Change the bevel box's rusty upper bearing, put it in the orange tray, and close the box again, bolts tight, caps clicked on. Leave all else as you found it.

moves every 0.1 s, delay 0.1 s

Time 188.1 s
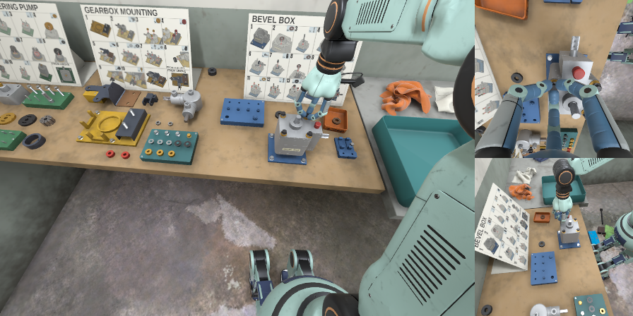C558 R553603353500600500427500431007t500489646i510506646m491506646e551513270

R501500499500559500500m515491490
R500500499500561500500t500512494
R500500500500559500500m515490490
R500499500500560500500
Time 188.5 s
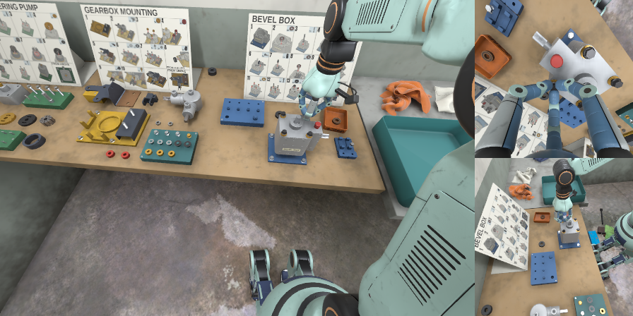C558 R553603353500600500401500514006t500489646i510506646m490506646e551513270

R500499500500559501500
R500500500500560501500
R500500500500559500500
R500500500500559500500
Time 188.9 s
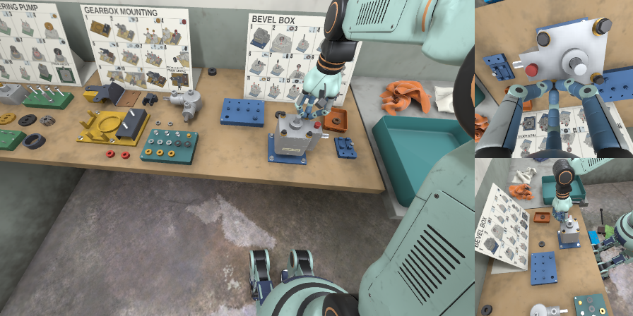C558 R553603353500600500449500586006t500489646i510506646m490506646e551513270

R500500500500559500500
R500499500500560500500
R500500500500560500500
R500500500500560500500
